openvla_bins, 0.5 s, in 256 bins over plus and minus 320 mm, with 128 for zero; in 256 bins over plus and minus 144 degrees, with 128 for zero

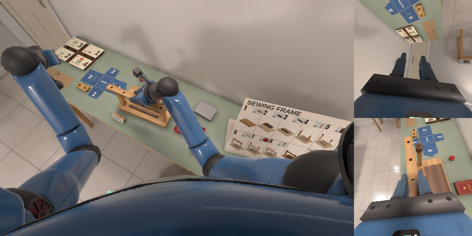R -181 -92 711, -67 3 74, 42 -81 41, 27. L -484 -218 630, -34 -31 89, -90 40 -20, 36. Base. Camera 828, 0 -46 -89

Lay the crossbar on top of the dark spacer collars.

123 121 130 128 128 127 45 128 128 128 128 128 128 98 128 128 128
